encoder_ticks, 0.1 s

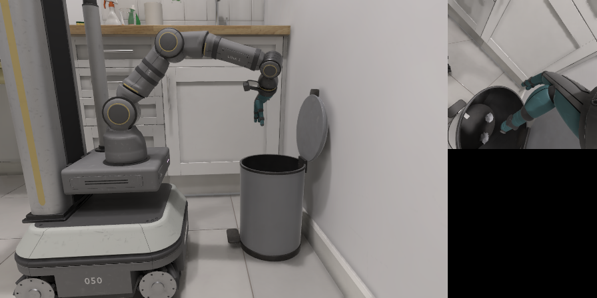R joints -5 33 -14 76 45 82 -108, 519 65 507, 0 0 -100, 0 100 0, 81, tips 12 -9 104, 18 86 105, 3 87 105. Torso joints 32. Camera 328 -873 638, 6 97 -24, 100 -7 -1
1995,2420,1888,2909,2559,2978,818,81,12,-9,104,18,86,105,3,87,105,32

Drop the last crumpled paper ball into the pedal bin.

done
